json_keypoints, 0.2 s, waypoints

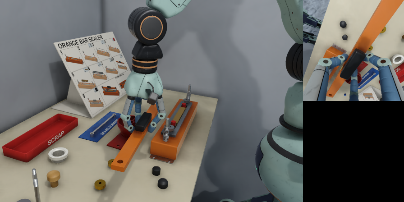R 330 244 128, 1 -3 -100, 98 22 0, 36, tips 0 -24 148, 22 15 146, -23 15 147. Base. Camera 51 748 437, 42 -82 -38, -88 -48 7
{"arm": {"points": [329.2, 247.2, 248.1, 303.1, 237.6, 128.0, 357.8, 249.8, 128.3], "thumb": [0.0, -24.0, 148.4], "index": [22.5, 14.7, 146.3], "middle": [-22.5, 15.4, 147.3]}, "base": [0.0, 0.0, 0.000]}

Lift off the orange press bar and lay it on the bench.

{"arm": {"points": [329.4, 286.5, 217.1, 311.0, 279.7, 97.0, 351.0, 289.2, 97.3], "thumb": [0.0, -10.8, 143.2], "index": [21.3, 7.7, 144.7], "middle": [-18.6, 7.0, 145.1]}}
